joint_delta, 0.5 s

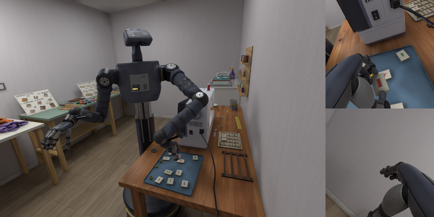R joints -20 17 28 132 23 -50 4, 449 -410 267, 52 -11 -85, 83 -17 53, 96, tips 15 -12 123, 21 106 124, 4 106 125, -13 107 122, -28 104 102. L joints 64 23 -105 84 -95 99 55, 388 186 79, 11 29 -95, 95 -32 1, 24, tips 17 -20 107, 16 -74 108, 6 -44 65, -9 -40 58, -21 -40 53. Torso joints 785. Base. Camera 1184 30 644, -95 10 -30, 13 99 -7

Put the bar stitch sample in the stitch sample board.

R501500500501499498501500t500500500i500500500m500500500r500500500l500500500 L637693447643517529391485t501492498i501508497m500499498r499498498l500499499 T499 B500500500
